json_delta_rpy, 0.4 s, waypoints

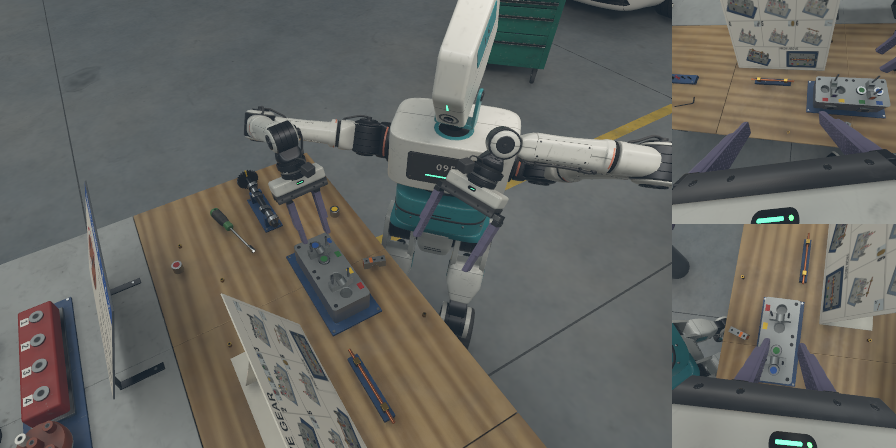R 399 -278 204, 22 30 -93, 72 -69 -5, 52. L 407 35 259, 50 -28 -82, -50 -87 0, 128. Base. Camera 1062 41 1025, -63 -25 -73, -32 95 -5

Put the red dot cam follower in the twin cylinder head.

{"right": {"position": {"x": 20.2, "y": -90.2, "z": -26.1}, "rotation": {"roll": -2.6, "pitch": 4.5, "yaw": -18.1}}, "left": {"position": {"x": -0.1, "y": -0.4, "z": 0.0}}, "base": {"forward": 0.0, "left": -0.1, "turn_left": 0.0}}
